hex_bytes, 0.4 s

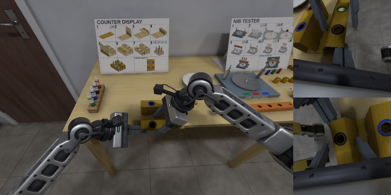R 39 386 250, -50 86 -1, -3 0 100, 66. L -16 408 238, 82 50 29, 3 47 -88, 2. Base. Head 0 45. Camera 1205, 0 70 71, 100 0 0

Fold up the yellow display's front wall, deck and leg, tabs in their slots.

8008007FA7EF8027FA98D800800800800800800FF8800800800800800
